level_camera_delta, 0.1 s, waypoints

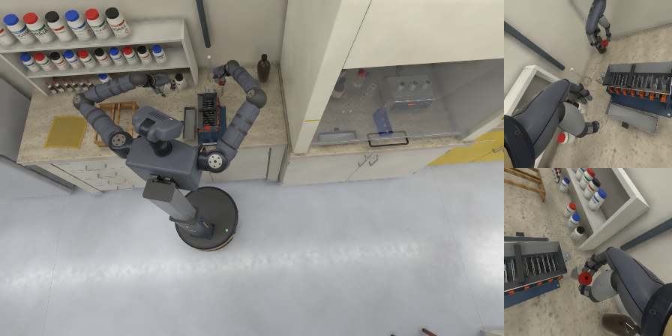R -195 1373 1063, 1 100 0, -75 1 66, 21, tips 15 28 124, 24 65 126, 6 63 125, -10 43 56, -22 42 51. L -473 1306 952, 0 100 0, -64 0 -76, 46, tips 15 -16 124, 24 -77 126, 7 -77 125, -10 -40 66, -21 -39 60. Base. Camera 1690, -1 93 36, 100 1 0

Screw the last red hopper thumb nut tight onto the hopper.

R469511507500476501486t502513497i499492498m501496498r500500500l500500500 L500500501500500500499t500500500i500500500m500500500r500500500l500500500 B500500500
